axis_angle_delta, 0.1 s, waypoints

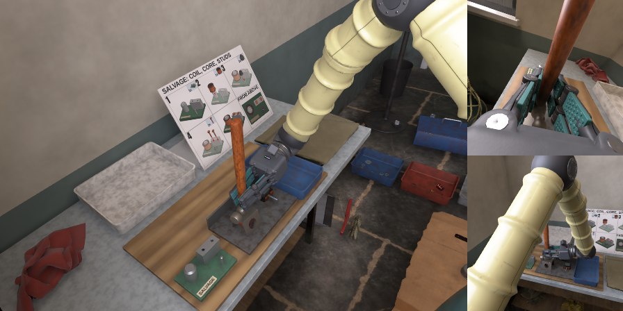R 632 97 130, -41 88 -25, 91 43 0, 20. Camera 100 297 718, 74 -26 -62, -39 -92 -8

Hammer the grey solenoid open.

position: 0.1 0.1 8.4; rotation: -0.73 -0.17 -0.67 0.4; gripper: 0.0
